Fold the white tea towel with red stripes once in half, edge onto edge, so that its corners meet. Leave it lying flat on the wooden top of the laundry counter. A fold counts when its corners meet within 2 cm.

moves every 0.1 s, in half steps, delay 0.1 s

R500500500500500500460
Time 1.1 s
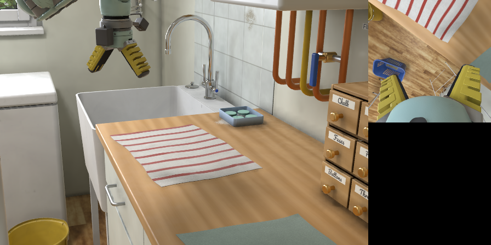C517 R467551504500600500589500455087e439505475

R514502503500506500460e503494513
R537504510500514500460e510482533
R561504519500522500500e524478552
R579504524500530500460e545488560
R589506525500534500460
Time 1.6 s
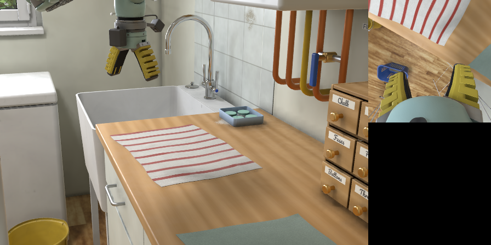C517 R476552507500600500583500444071e442502481

R599506527502538498465
R602508529502540498500
R604508530500540500500
R599506525500538500500
R583504521502532500500
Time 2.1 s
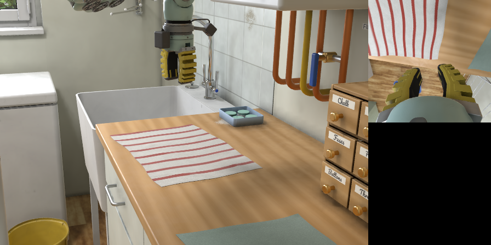C517 R503555514500600499558499419034e464504495

R564504517502524500500
R547504512500518498500
R533502509500512498500
R513502505502506500500
hold
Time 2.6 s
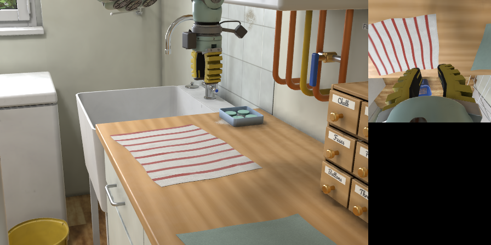C517 R517556517500600499543499410034e480504499

R498500500
hold
R500502500
R500508500e498504502
R500518500e498516502
R500530500e500530502
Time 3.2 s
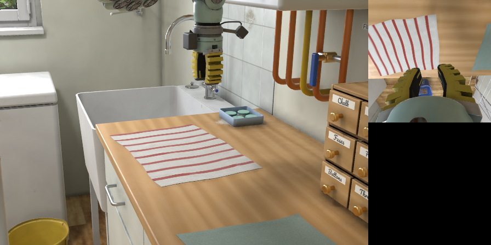C517 R517556518500600500542500409034e481504499

R500540500e500540500
R500548500e500546498
R498556500e501548496
R500548500e500544498
R500540500e498540500
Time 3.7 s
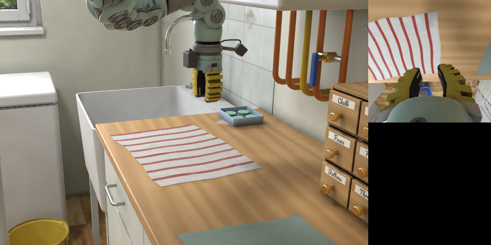C517 R517568518500600500542500409034e481515498

R500538500e498540502
R498546500e498544500
R500542498e500544500
R500544498e500544500
R500544500e500544500
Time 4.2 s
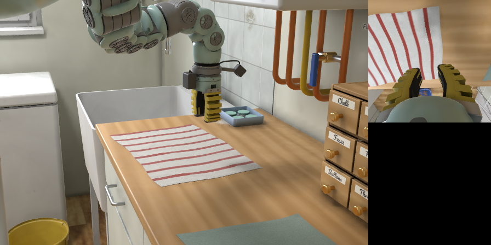C517 R517580517500600500542500409034e481527498

R500544500e500544500
R500542502e500542500
R500540500e500540500
R500538500e500540500
R500540500e500540500
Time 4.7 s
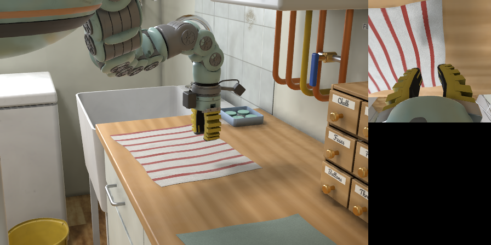C517 R517591517500600500542500409034e481538498

R500540500e498540500
R500542500e500542500
R500540500e500540500
R500534500e498536502
R500522500e497528504
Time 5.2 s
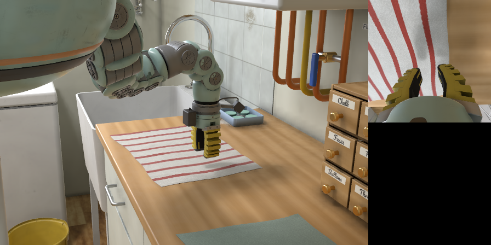C517 R517602517500600500542500409034e481549498

R500510500
hold
hold
hold
hold
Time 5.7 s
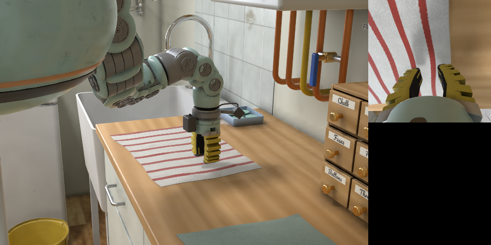C517 R517605517500600500542500409034e481553499

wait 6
R495514497502500500500
R489528496
R491532496502498500500
R498526500
R502520500502500500500
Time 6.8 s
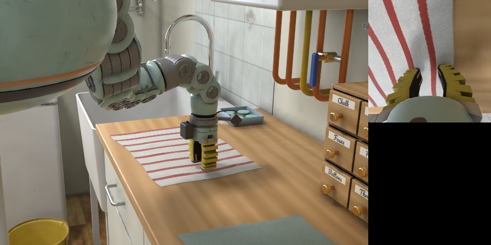C517 R515610517499600501543501410034e479555497

R500516500
hold
R498506500
hold
hold
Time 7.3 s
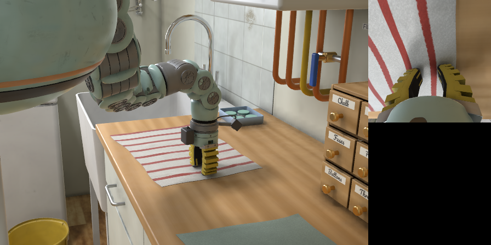C517 R516613517500600501543501410033e480557497

R500506490
R504508480
R507508467
R509506455
R513506446
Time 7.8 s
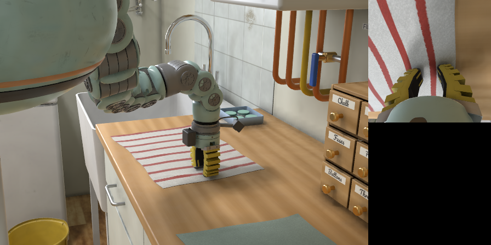C517 R517613514500600502543502410032e480558495

R516506440e504504482
R519506437e505498485
R519506437e509498486
R516506440e509498486
R513506446e509500486
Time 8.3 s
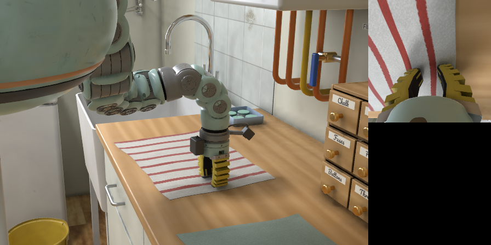C517 R521613499500600502543502410032e481558491

R511506457e509506486
R509506467
R504506478
hold
hold
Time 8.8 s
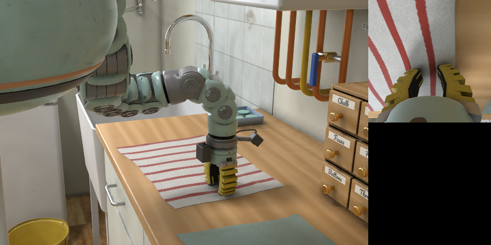C517 R524613490499600502543502410032e483559488

hold
R498494498496500499500
R498482498e496484509
R492466509498500500500e490474516
R481456521
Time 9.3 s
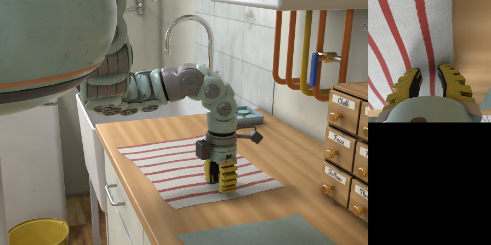C517 R523610489500600500543500410034e483557489

R456458544
R436466562
R421478578498502500500
R417488583e434494515
R417496587e443504511
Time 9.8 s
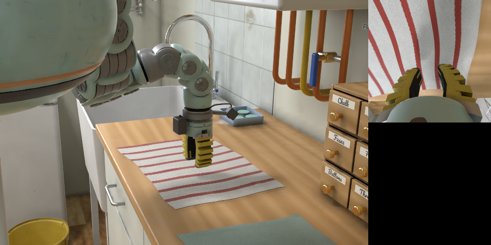C517 R509601505500600500542499409034e471550495

R415500585e450502512
R413500586e456496515
R415500585502502502500e468498518
R415502585
R417502583502502500500
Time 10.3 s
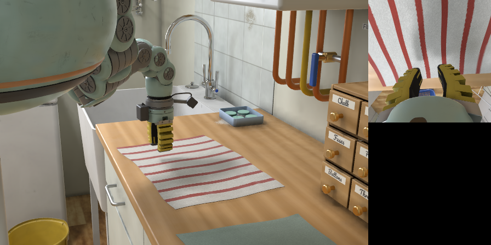C517 R486601528500600499541499409034e458550499

R423504578
R430506571
R438508565
R445512556
R453514549502502502500e521502537
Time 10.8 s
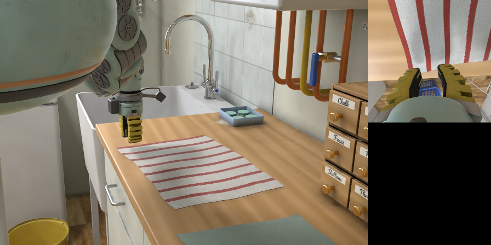C517 R467603548501600499541499409034e457547507

R463514541
R473510531
R489506514
hold
R502500502
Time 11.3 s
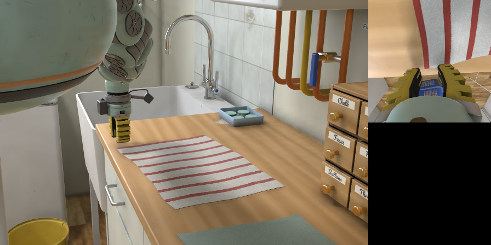C517 R459605556500600499540499409034e462546516

hold
hold
hold
R502516500498506500500
R502530500496512497500
R502532500
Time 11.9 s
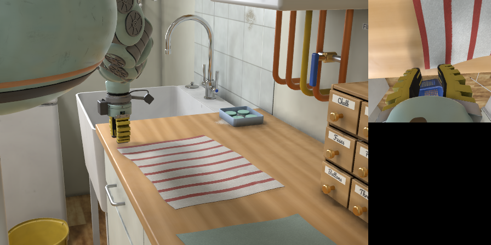C517 R459607556500600499539499408034e463546516

R500526498500504500500
R500522498
R500518500
hold
R500510498
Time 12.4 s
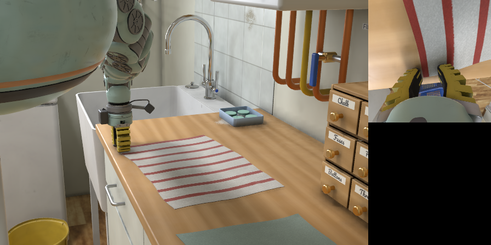C517 R459613556501600498535498406033e464547518

hold
hold
R501508494500500500465
R502506492
R502508488
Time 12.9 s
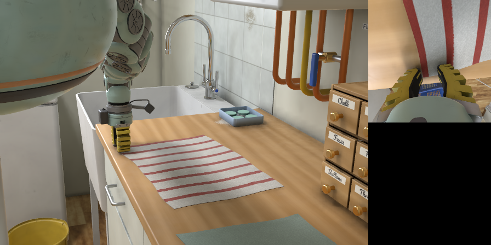C517 R460613556501600498535498406033e464548518

R505508485
R506508483
R506508483
R505508487
R502506490
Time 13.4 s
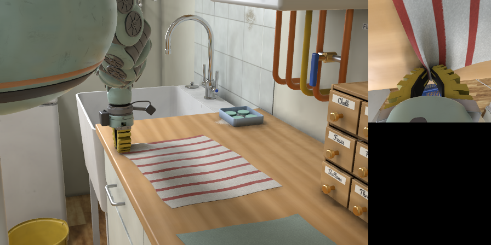C517 R461613553501600498535498406003e463550515

Re503500496
hold
hold
hold
R501500494
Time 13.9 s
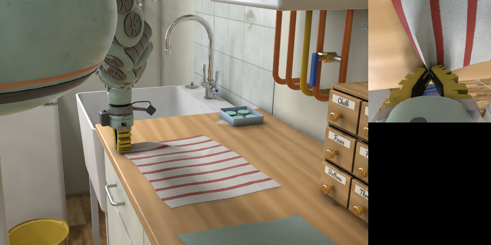C517 R461613553501600499535498406001e463550514

R502494492500500502500
R509484486502498500500
R519474475504498501500
R530468461
R538462455500500502500
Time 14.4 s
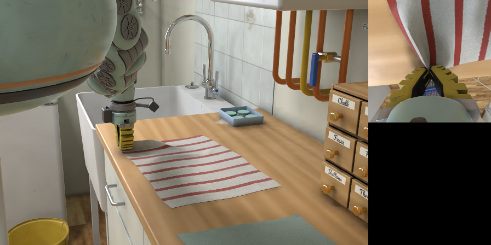C517 R465608547500600500535500406001e457551507

R532466462498498502500
R517482479
hold
R500500500498500500500
R500500500
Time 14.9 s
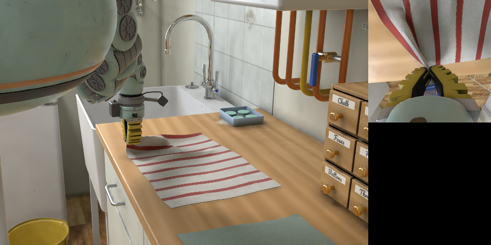C517 R469603542499600499536500407001e454551504

hold
R503498496
R512486482498500502500e493490493
R524472464497500504500e492484488
R538462447497498504500
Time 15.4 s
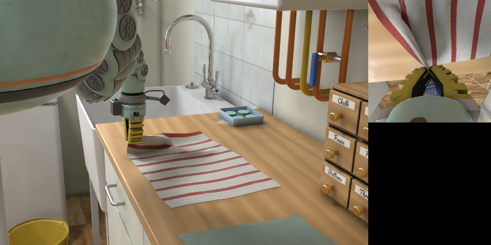C517 R471601539498600498536499407001e454550504

R547460432495496505500e493478482
R551462423495496505500e497466485
R550470416493496505500e502466488
R546488407491496504500e505478485
R532502425493498505500e507494485
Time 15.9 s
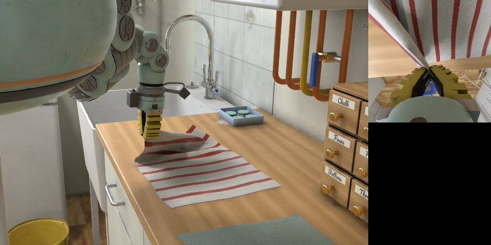C517 R483592519493600495539498408001e453543499

R514506460e504502491
hold
hold
hold
hold
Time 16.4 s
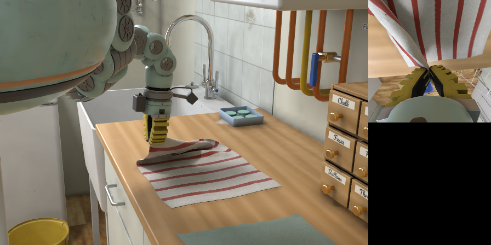C517 R485593512491599493539497408001e454542497

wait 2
R507500477502498498500
R516502452504498499500
R520514431500498502500
R524528421495498505500
R524540415493496507500e524528474
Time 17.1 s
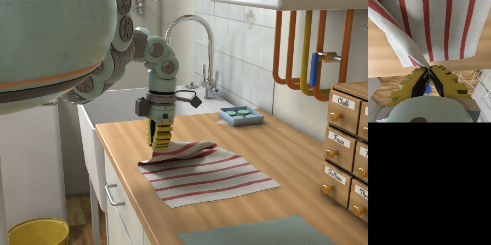C517 R488594503491599494540498408001e454544494

R521546417491496506500e524530474
R517546426493498507500
R513544435495498505500
R511536447495500503500
R508526461
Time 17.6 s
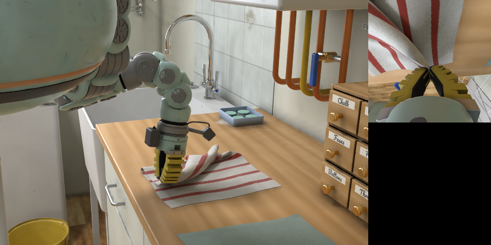C517 R493605482485598488542495410001e460552487

R505518475498500500500
R504514482
R502506490
hold
hold
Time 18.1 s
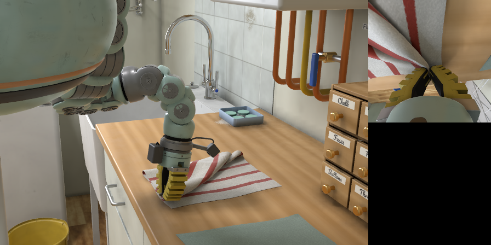C517 R495610475485598486542494410001e462556484

hold
R500500500500500502520
hold
hold
hold
hold
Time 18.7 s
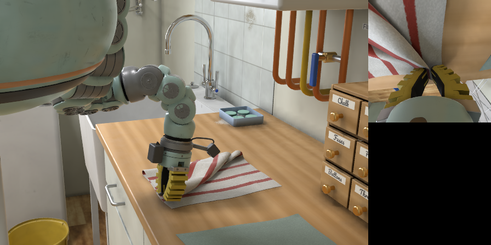C517 R495610475484598486542494410011e462556484

hold
R500494500500500500510
R500484500
R504472503500494500500e502486511
R505460507497486504500e509472526
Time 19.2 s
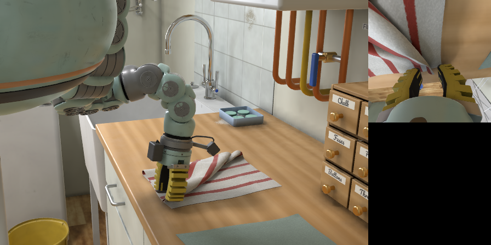C517 R495609475484598486542494410034e462555484

R509454526499478504500e509464535
R515456554507468497500e503464535
R524466581513460495500e503472535
R532482601517454495500e515484536
R536494612517452497500e528496534
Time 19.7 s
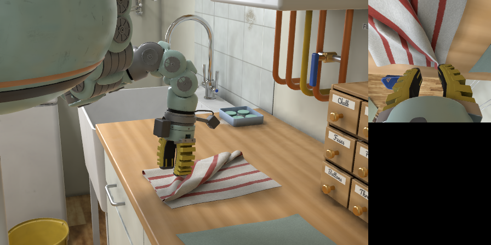C517 R498598486489599487563497422034e464547492

R535498616515452499500e536502532
R536502614513452497500e543510529
R533506607511454496500e546510526
R529510598509456496500
R525518587509462496500
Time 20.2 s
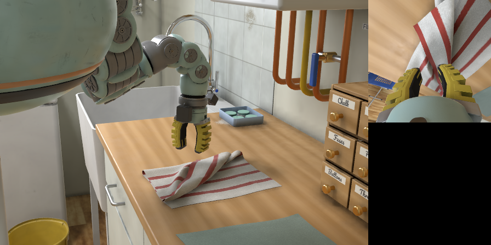C517 R508597516496600495590501457034e474548501

R523526576509466496500
R518528559507472497500
R514524542507480497500
R506516522504490499500
hold
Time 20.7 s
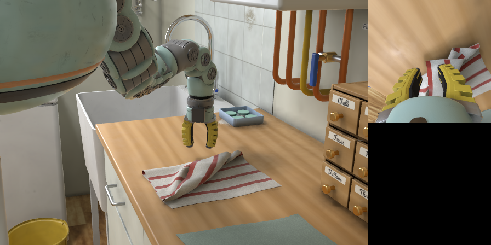C517 R514603534500600498599499486034e486549505

hold
hold
hold
R499520496500488498500
R496538491501478496500
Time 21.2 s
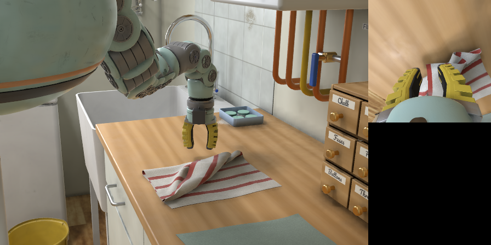C517 R514604535500600499599499487034e487549505

R496540491500484498500
R496530497500494500500
R502520500
R500514498
hold
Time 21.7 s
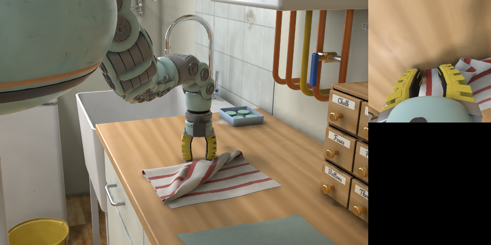C517 R514612533502600499600498498034e486554503

R498504500
hold
hold
R502504498500500500466
R506504499
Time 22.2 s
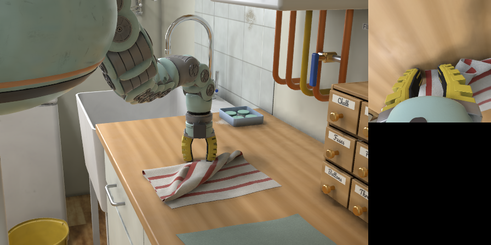C517 R514613533503600499600497498034e486554503

R511504498
R515504499
R515504497
R515504497
R509504498
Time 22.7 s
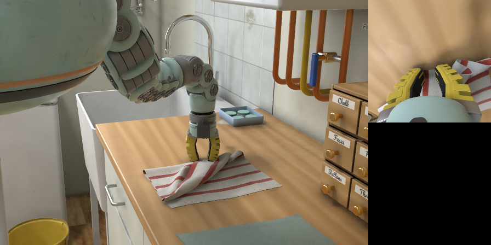C517 R517613533503600500600497498017e489554503

R504504499
hold
hold
hold
hold
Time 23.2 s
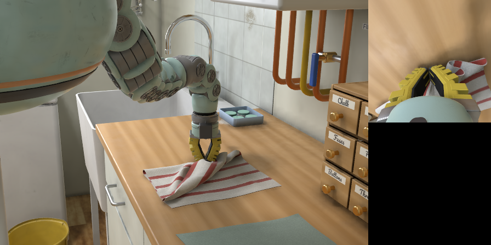C517 R518613533503600499600497498000e491554503

R500498498
R502492498
R509482494500500502500
R519472488501502504500
R529458479503512505500
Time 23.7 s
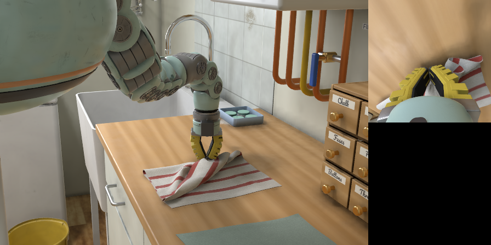C517 R519610532501600499600499498000e491553503

R538448473504524503500
R541444470504532503500
R541450472504532503500
R524470481504520503500
R509490494
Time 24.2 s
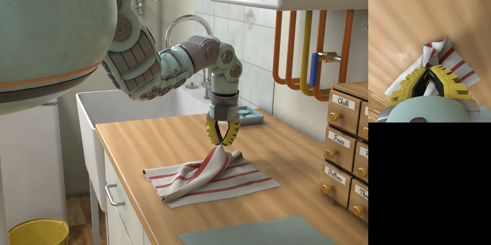C517 R529597525499600504597502475000e495548501

hold
hold
hold
hold
hold
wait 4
